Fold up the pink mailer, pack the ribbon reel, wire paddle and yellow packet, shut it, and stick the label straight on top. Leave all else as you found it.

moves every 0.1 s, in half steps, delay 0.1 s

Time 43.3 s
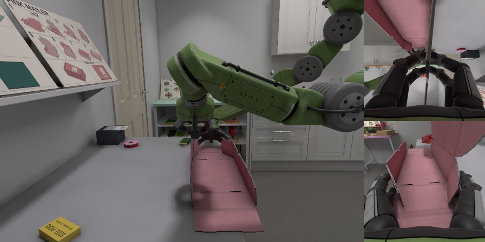C512 R530577471488524404401500512126t518424645i518574647m482575647r482425646e594521499 L513539406506564577400499509000t518517643i518504642m482503641r482516644e583520364

R512494500527488499500t500502502i500499500m500489500r500502501
R517492497542484497500t500501501i500500501m500489500r500501501
R512492493546488497500t500505502i500493503m500498501r500506502e538510458
R506494485545496498500t500517504i500475506m500486504r500523505
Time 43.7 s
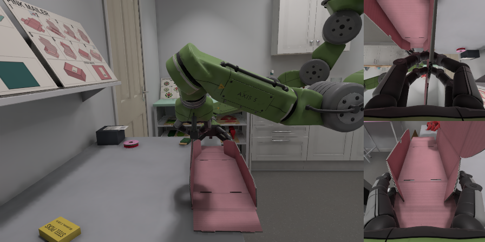C512 R532576471496543410400500504126t519425646i518575646m482565647r482427647e598521495 L513539406507564577400499509000t518517643i518504642m482503641r482516644e583520364

R502496478538498499500t500528506i500458506m500469505r500539505
R500500468530500499500t500531505i500456504m500460502r500541503
R495504455t500525503i500474501m500474499r500528500
R494508444504502500500t500517499i500498498m500494498r500504498
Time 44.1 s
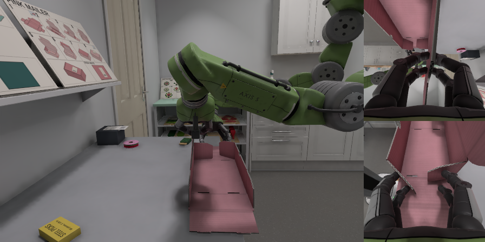C512 R533576468497564423400499503079t518444651i518538652m482534651r482463652e604523488 L513539406507564576400499509000t518518643i518504641m482502641r482515644e583520364

R494510437t500513497i500497495m500503497r500500496
R497506437i500498496r500499497
R500504443t500497498i500504498m500509499r500495498
R500502452t500492499i500513500m500513500r500488499
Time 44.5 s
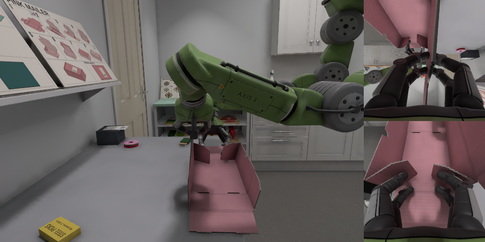C512 R532577457497564423400500503058t518459648i518532648m482533648r482467648e606526482 L512539406507564577400499509000t518518643i518504641m482502641r482515644e583520364

R499500466t500490500i500516500m500515500r500485500
R498500480t500491500i500514500m500513500r500487500
R499500494t500493499i500510499m500510499r500490499
R500500512t500495499i500508499m500507499r500493499
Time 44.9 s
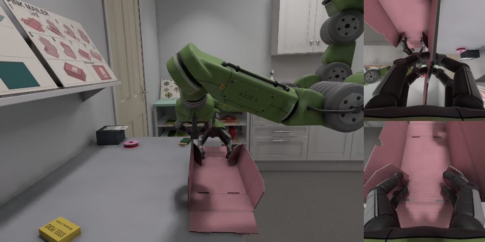C512 R532577451497564423400500503084t518448648i518548648m482549648r482451648e608527479 L513539406506564577400499510000t518518643i518505641m482502641r482515644e583520364

R503498537t500496499i500507499m500505499r500495499
R502494556m500504499r500496500
R504494564t500497500r500497500
R503492563i500504499m500503500
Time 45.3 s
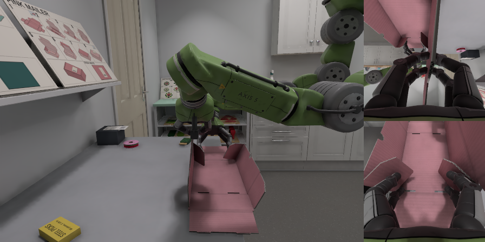C512 R532577459497564423400499504094t518444647i518554648m482555647r482445647e607526482 L513539406506564577400499510000t518518643i518505641m482502641r482515644e583520364

R504492560r500498499
R502492547
R501496527i500502500m500501500
Rt500499500i500502500m500501500r500498500
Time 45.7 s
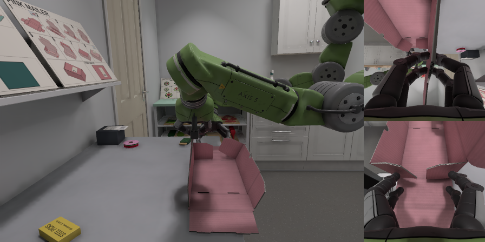C512 R533575470497564423400499503099t518442647i518557647m482558647r482443647e605523487 L513539406506564577400499509000t518518643i518505641m482502641r482515644e583520364

hold
hold
hold
L500500500500500500500
hold
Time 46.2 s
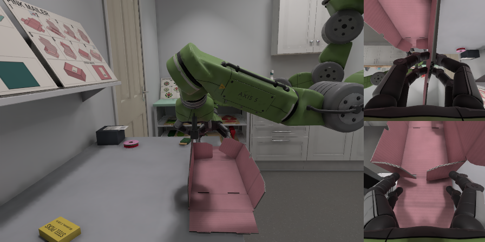C512 R533575470497564423400499503101t518441647i518559647m482558647r482441647e604523488 L513539406506564577400499510000t518518643i518505641m482502641r482515644e583520364

hold
hold
hold
R503498501 L507508501499500498500
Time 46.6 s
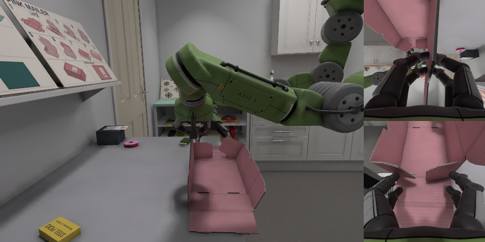C512 R532575470497564423400500503101t518441647i518559647m482558647r482441647e604523487 L512539406506564577400498509000t518518643i518504641m482503641r482516644e583520364

R503496501 L509514500498500497500
hold
L504514500
R500502500
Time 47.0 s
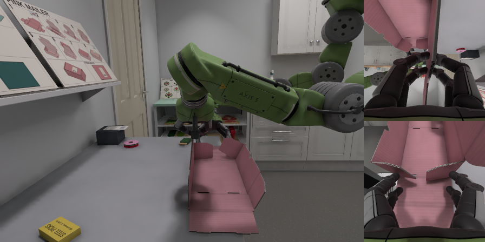C512 R533575470497564423400499504101t518441647i518559647m482558647r482441647e604522488 L513539406506564576400499509000t518518643i518505641m482502641r482515644e583520364

hold
R500500496t500497500i500503500m500503500r500498500
R501504474500504500500t500494500i500506500m500506500r500495500 L500514500
R503508448500508500500r500495500 L497514499
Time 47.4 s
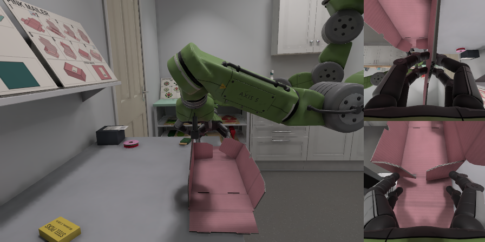C512 R532575470497564423400499503103t518441647i518559647m482559647r482441647e604522488 L513539406506564576400498509000t518518643i518505641m482502641r482515644e583520364

R503510432 L496514500
R500508427 L496514500
R497508426
R496504429t501500500 L500514500
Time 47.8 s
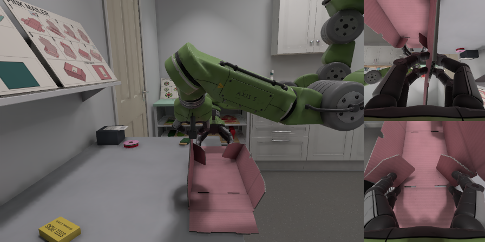C512 R533577458494564423400500507113t518435647i518564647m482564647r482436647e609526482 L512539406506564576400499509000t518518643i518504641m482503641r482515644e582519364

R498502435
R498500444t501500499m500501499
R500500459
R500498475
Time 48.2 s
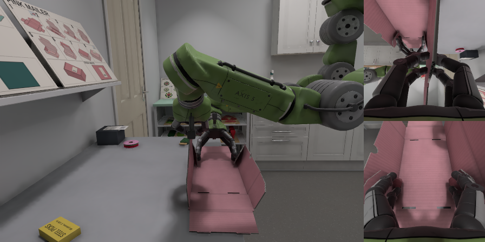C512 R532578445495564424400500507112t519435647i518564647m482564647r482436647e610528476 L511539406506564576400499509000t518518643i518504641m482503641r482516644e581519364

R502500499t499500500i500502499r500499500
R503500521
R505498550r500498499
R505496570
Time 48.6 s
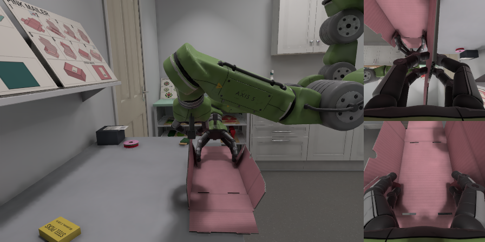C512 R532577444494564423400499507112t518436646i518563647m482565646r482436647e611528476 L511539406506564577400499509000t518518643i518504641m482503641r482515644e581519364

R506494584
R508492583i500503499
R512490578
R513488568502500499500i500502500r500501501
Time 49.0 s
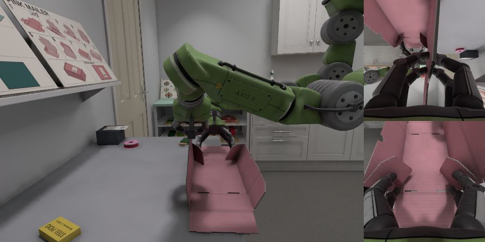C512 R533576459494564423400499507113t518436646i518565646m482565646r482435646e609526482 L511539406506564576400499509000t518518643i518504641m482502641r482515644e581519364

R510494542i500499500
R504496516
hold
Ri500499501
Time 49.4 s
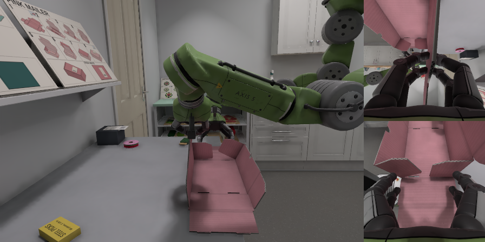C512 R535575469494564423400500507114t518436646i518565646m482565646r482435647e609524486 L511539406506564576400499509000t518518643i518504641m482502641r482515644e581519364

hold
hold
R518498499t500497500i500502500m500503500r500497499
R537498497t500493501i500508500m500508500r500492500
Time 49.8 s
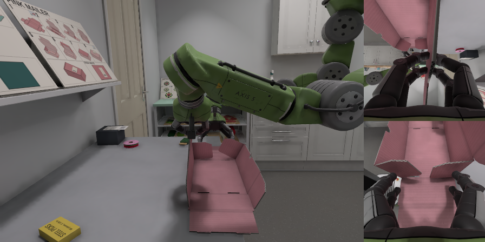C512 R535575469494564424400500507113t518436646i518565647m482565646r482436647e609523486 L511539406506564576400499509000t518518643i518504641m482502641r482515644e581519364

R552498491i500509500m500509500r500491500
R553500484t500494500e546516481
R534502471r500498500e533516481
R513504458e517512481
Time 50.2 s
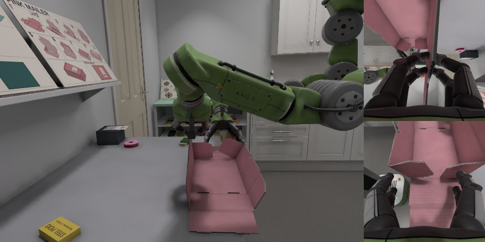C512 R544574468494565424400499507126t518428647i518574647m482574646r482427647e617526483 L511539406506564576400499509000t518518643i518504641m482502641r482515644e581519364

R497502451e506506483
R493502456e501504486
R480500472e484500495
R465500490e466498505 Le498502501
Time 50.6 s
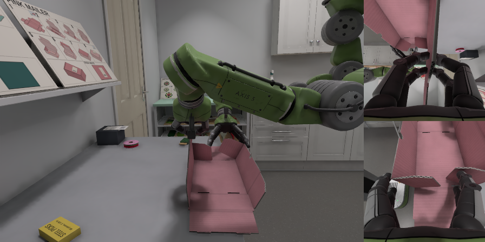C512 R545575459494564424400500507126t518426646i518574647m482574646r482426647e620528479 L511539406506564576400499509000t518518643i518504641m482503641r482515644e581519364

R454500501
R455500502
R471502505t500503502
R490500510t500504502
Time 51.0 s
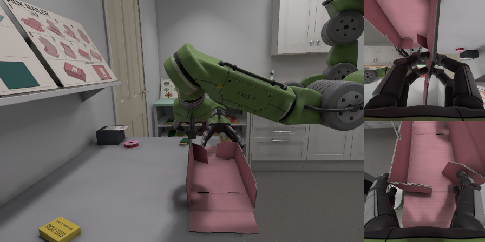C512 R537575458495564423400500507126t518424645i518573647m482574646r482426647e613526481 L511539406506564576400499509000t518518643i518504641m482502641r482515644e581519364

R510496538
R518492561t500505502i500502499
R517494550500500500500t500502501i500501499
R507498521t500500499
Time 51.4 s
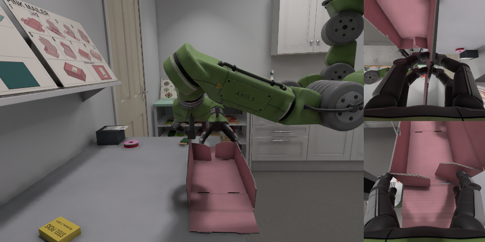C512 R538574465494564424400500507126t518427647i518574647m482574646r482426647e612525483 L511539406506564577400499509000t518518643i518504641m482502641r482516644e581519364

Rt500498499
hold
hold
hold
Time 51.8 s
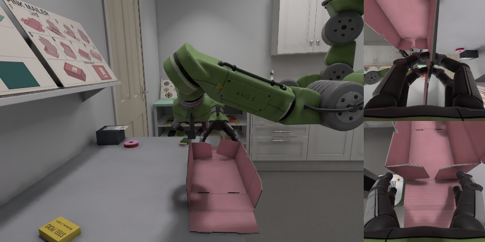C512 R538574468495564423400500507126t518426647i518574646m482574646r482426647e612524485 L511539406506564576400499509000t518518643i518504641m482502641r482516644e581519364

hold
R496480509513478511500t500506500i500493500m500494500r500506500 L506514499
R489462518526458522500t500511500i500488500m500488500r500511500 L509514500
R484450521532446528500t500512500i500487500m500488500r500511500 L511514499
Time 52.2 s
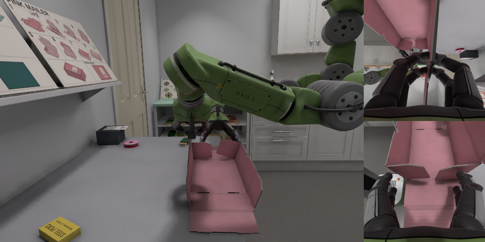C512 R538573468497566425400498502126t518428647i518572646m482573647r482428647e611524485 L511539406506564576400499509000t518518643i518504641m482502641r482515644e581520364

R487456514532444528500t500509500i500488500m500488500r500511500 L511514499
R490462506534444527500t500506500i500488500m500488500r500511500 L511514499
R493468495534446527500t500505500i500488500m500488500r500511500 L511514499
R495474487534446527500t500505500i500488500m500488500r500511500e494482469
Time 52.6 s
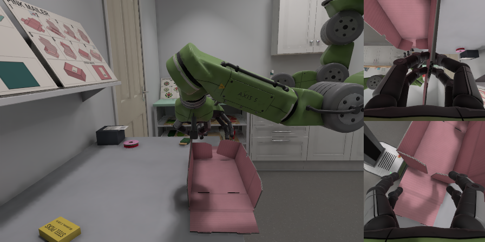C512 R536565472508582443409482462099t518441647i518556646m482557647r482443647e604517483 L512539406506564576400498509000t518518643i518505641m482502641r482515644e583520364

R495478480532444528500t500507500i500488500m500488500r500511500e503480464 Le501500502
R494480473532446528500t500508500i500488500m500488500r500511500e509492463
R497486470532446528500t500509500i500488500m500488500r500511500e515506462
R497488467532446528500t500509500i500488500m500488500r500512500 Lt501485494i500519486m500521487r500474487
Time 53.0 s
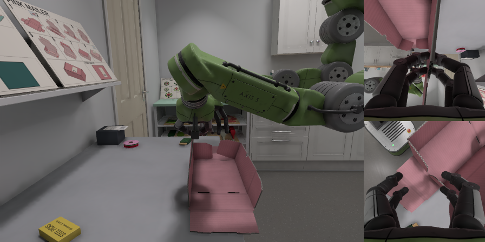C512 R535560469508594467435479427076t518449647i518541646m482542647r482456647e605514476 L513539406506564577400498509000t518518643i518505641m482502641r482515644e583520364

R498492464532446528500t500509500i500495500m500495500r500512500
R498500464534446527500t500509500i500495500m500495500r500505500
R496512465531448526500t500511500m500496500r500505500
R494542473523458521500t500502499i500496499m500496499r500505499
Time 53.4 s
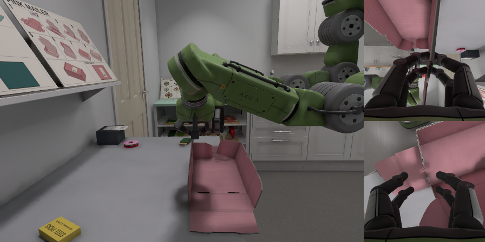C512 R534559463496599490472489405055t518461647i518532647m482533647r482469647e609520468 L513539406506564577400498509000t518518643i518505641m482502642r482515644e583521364

R494570481515472514500t500510498i500483496m500483496r500517496
R497568490508486507500t500504500i500499500m500499500r500501500
R498550497t500508499i500493499m500492499r500507498
R500538500t500501501i500508502m500507502r500492502
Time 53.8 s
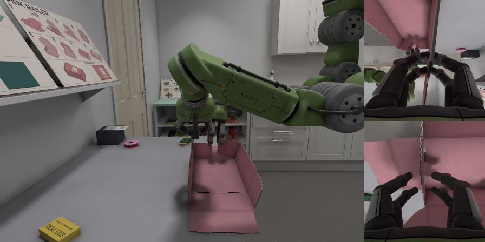C512 R532570459486599501494500400035t518470646i518521645m482522645r482479645e614531465 L513539406506564577400498509000t518518643i518504641m482502642r482515644e583521364

R500534500r500494501
R502522499
hold
hold
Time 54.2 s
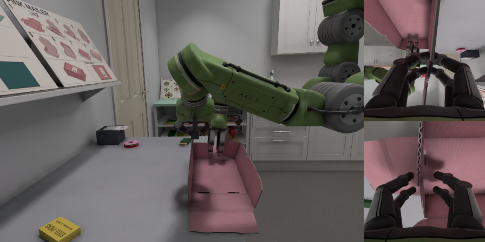C512 R532577459486599501494500400041t518471647i518528646m482528647r482472647e615533465 L513539406506564577400498509000t518518643i518504641m482502642r482515644e583521364

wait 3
R499498503
hold
hold
Lm500521485
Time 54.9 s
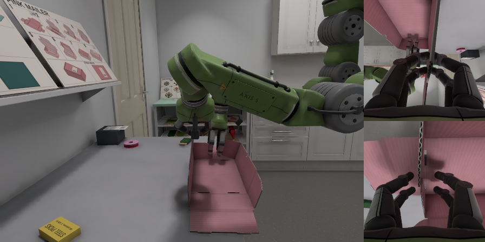C512 R532577459486599501494500400042t518471647i518529647m482528647r482471647e615533465 L513539406506564577400498509000t518518643i518504641m482502642r482515644e583521364

hold
Rt500503500i500497500m500497500r500503500
R501500497t500506500i500495500m500495500r500505500
R502500495m500495500
R502500492t500506500i500495500m500495500r500505500
R501498493t500506500i500495500m500495500r500505500
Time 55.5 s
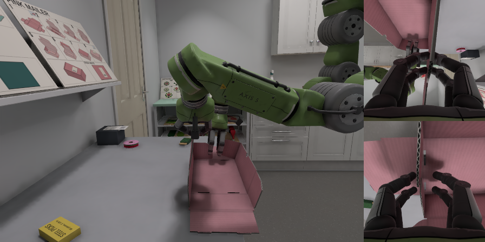C512 R532577459486599501494500400032t518477647i518525647m482524647r482476647e615533465 L513539406506564577400498509000t518518643i518505641m482502641r482515644e583521364

R500498491t500506500i500495500m500495500r500505500
R500500491t500506500i500495500m500495500r500505500
R501502493t500506500i500495500m500495500r500505500
R501500493t500506500i500495500m500495500r500505500
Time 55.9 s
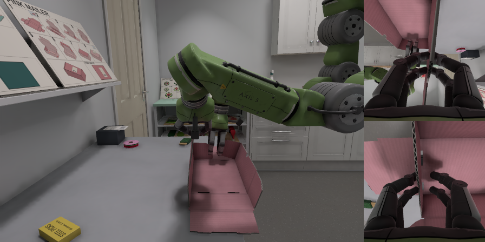C512 R532577457486599501494500400019t518484647i518519647m482518647r482481647e615533464 L513539406506564577400498509000t518518643i518505641m482502641r482515644e583521364

R500500496t500506500i500495500m500495500r500505500
Rt500506500i500495500m500495500r500505500
Rt500506500i500495500m500495500r500505500
Rt500505500i500495500m500494500r500505500
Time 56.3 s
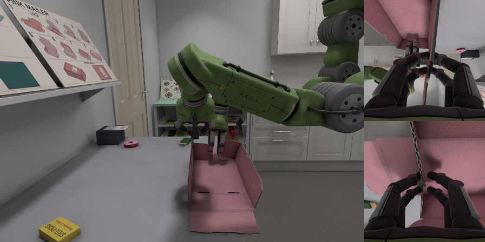C512 R532577456486599501494500400006t518492647i518513647m482512647r482486647e615533464 L513539406506564577400498509000t518518643i518505641m482502641r482515644e583521364

Ri500495500m500494500r500505500
Rt500501500i500499500m500494500r500506500
R502502499t500501499r500506499
Rt500508496i500491496m500492496r500508496
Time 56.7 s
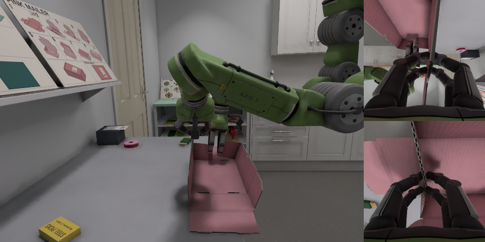C512 R532577456486599501494500400001t518494648i518511647m482507648r482491648e615533464 L513539406506564577400498509000t518518643i518505641m482502641r482515644e583521364

Rt500517492i500477489m500479488r500520489
Rt500524486i500466480m500468479r500531480
Rt500524485i500465477m500467477r500533478
R500500500500500504500i500465478m500468478
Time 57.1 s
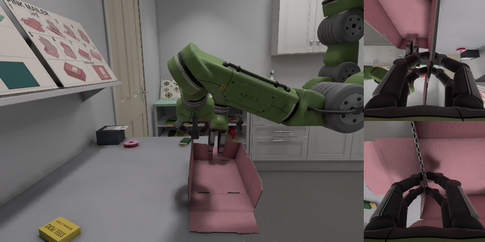C512 R532577456486599501494500400000t518497646i518509646m482505646r482492646e615533464 L513539406506564577400498509000t518518643i518504641m482502641r482515644e583520364

R502506499501500522500
R503512498502500540500
R506516499503500546500r500532479
R504520500504500544500 Lt500485493i501519487m501521486r501474487
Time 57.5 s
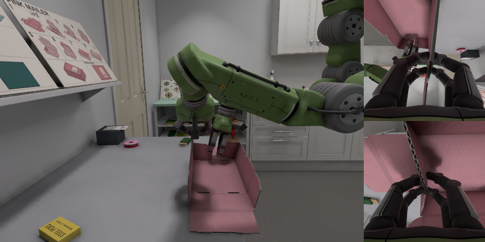C512 R532578456469595502494500400000t518497646i518509646m482505646r482492646e623537465 L513539406506564577400498509000t518518643i518505641m482502641r482515644e583520364

R504522500505500536500
R505520502502500529500
R504516502501500518500
hold
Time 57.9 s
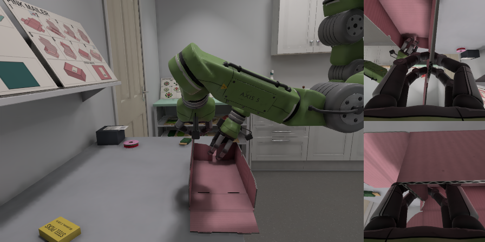C512 R532580456448585503494500400000t517497646i518509646m482505646r482493646e637544466 L513539406506564577400498509000t518517643i518504641m482502641r482515644e583520364

hold
R501510502
Lt500489496i501515490m501516490r501480491
L500510500t500496499i500505497m500506497r500493498
L498508501t500501500i500499500m500499500r500501500
L497506499t500501500i500499500
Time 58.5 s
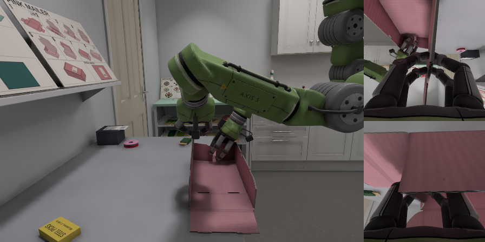C512 R532580456446584503494500400000t517497646i518509646m482505646r482493646e639544466 L513539406506564577400499509000t518518643i518504642m482502641r482516644e583520364

L496502500t500502500i500499500m500499500r500501500
L481498499t500502500i500498500m500498500r500502500
L467498498t500507501i500492501m500491501r500506500
L459498496t500514502i500475502m500477503r500515501
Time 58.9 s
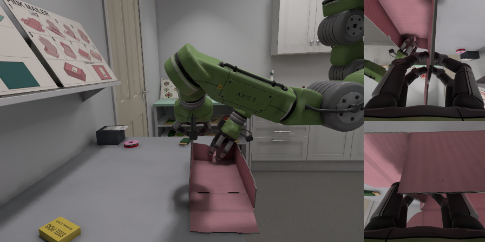C512 R532580456446584503494500400000t517497646i518509646m482505646r482493645e640544466 L511540405507564576400500509003t518520643i518501642m482500642r482518645e581519364

L462498489t501520503i500458502m500468504r500518502
Rt502522486i499465477m499468479r499532480 L474498455t501522502i500452499m500468504r500520502
L488498417500498500500t500521501i500468500m500472502r500519501
L496500396t500518500i500482501m500477500r500519500
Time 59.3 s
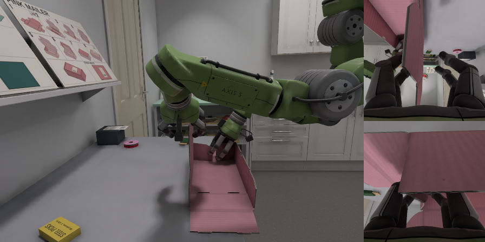C512 R532580456446584503494500400000t518497646i518509646m482505646r482493645e640544466 L504540402508564576400500510062t518541646i518463645m482470646r482536647e575513362

L502502393500500500500t500516500i500490502m500480500r500518500
Ri499466478m499468479r499531480 L510512400t500511500r500511499
L522526409498504501500t500504500
L543546434498508501500t500499500r500501500
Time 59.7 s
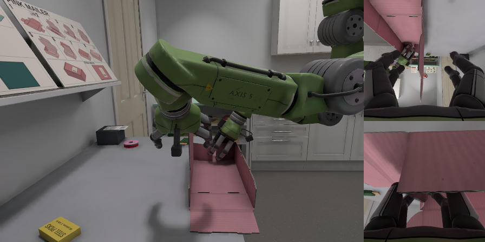C512 R532580456446584503494500400000t518497646i518509646m482505646r482493646e640544466 L504541380507564577400501509104t518562647i518443646m482445647r482557647e574509352

L560564459500510500500t500496500
Re500504500 L570576477499510498500t500496500e544530496
L569578484499510498500t500497500
L561584491500510500500
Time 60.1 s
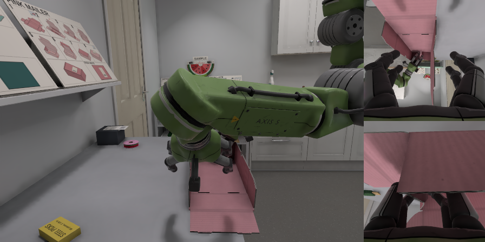C512 R532580456446584503494500400000t518497646i518509646m482505646r482493646e640545466 L514553370512564576401500515102t518560647i518442647m482443647r482558647e580514348

L549594497
Ri499465478m499469479r499532480e500504500 L532598507500504500500e517534506
Ri499465478m499469479r499531480 L520594514
Ri499465478m499469479r499531480 L509562511
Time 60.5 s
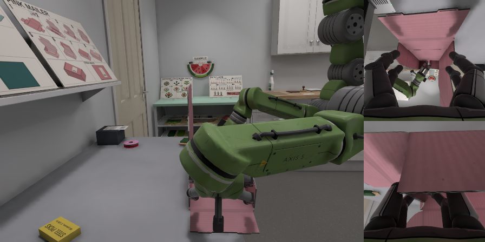C512 R532580456446584503494500400000t518497646i518509646m482505646r482493646e640545466 L525571368515564576402500520101t518558647i518442647m482443647r482558647e587522348

Ri499465478m499468479r499531481 L503524505
Ri499465478m499468479r499531481
Ri499465477m499468479r499531480
Ri499465477m499469479r499531480
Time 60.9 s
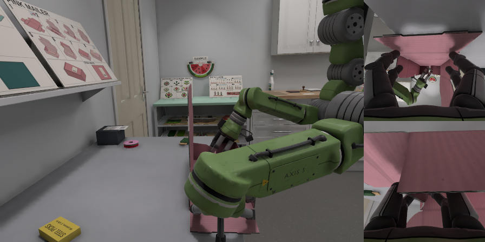C512 R532580456446584503494500400000t518497646i518509646m482505646r482493646e640545466 L526580370516564575402500520101t518558647i518442647m482443647r482558647e587524349

Ri499465478m499469479r499531481
Ri499465477m499468479r499531480
Ri499465477m499468479r499531480 L500496500
Ri499465477m499468479r499531480
Ri499465478m499469479r499531481
Ri499465478m499469479r499531481
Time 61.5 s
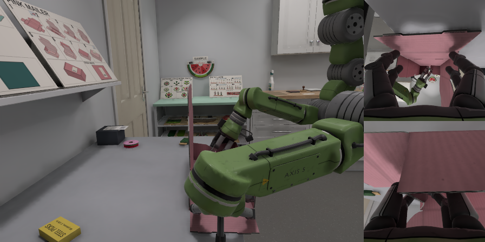C512 R532580456446584503494500400000t518497646i518509646m482505646r482493645e640545466 L525579369515564575402500520101t518558647i518442647m482443647r482558647e587524349

Ri499465478m499468479r499531481
Ri499465477m499468479r499531480 Lt500502500i500498500m500497500r500502500
Ri499465477m499468479r498531480 Lt500514497i500486497m500485497r500514497
Ri498465477m498469479r498531480 Lt500529490i500470491m500470491r500530491
Ri498465477m498469479r498531481 Lt500536483i500463485m500462484r500537484
Ri498465477m498468479r498531481 Lt500527484i500469484m500470484r500530484
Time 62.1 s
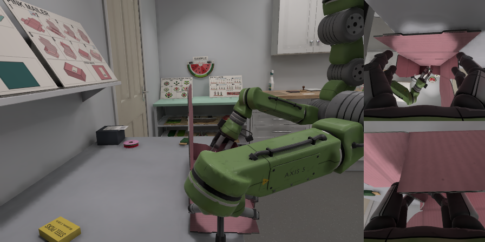C512 R532580456446584503494500400000t518497646i518509646m482505646r482493645e640545466 L525579369515564575402500520126t518580641i518421642m482421642r482579642e587524349

Ri498465477m498468479r498531481 Lt500514490i500483489m500483489r500517489
Ri498465477m498468479r498531481 Lt500505496
Ri498465477m498469479r498531481 Lt500502498
Ri498465477m498469479r498531481
Ri498465477m498469479r498531481 L498500505498504501500
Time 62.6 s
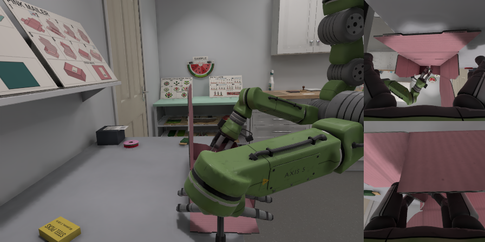C512 R532580456446584503494500400000t518497646i518509646m482505646r482493645e640545466 L525579369515564575402500520126t518601627i518398629m482398629r482602629e587524349

Ri498465477m498468479r498531481 L492500514498508501500
Ri498465477m498468479r498531481 L491498533500510500500
Ri498465477m498468479r498531481 L498498557
Ri498465477m498469479r498531481 L515498558
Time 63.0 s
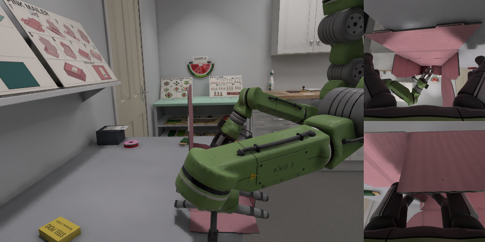C512 R532580456446584503494500400000t518497646i518509646m482505646r482493645e640545466 L524579374519564574403500525126t518600627i518398629m482398629r482602629e584522350

Ri498465477m498469479r498531481 L531498538
Ri498465477m498468479r498531481 L531498526500494500500
Ri498465477m498468479r498531481 L517500534500482500500
Rt502522487i498465477m498468479r498531481 L506500536500480500500
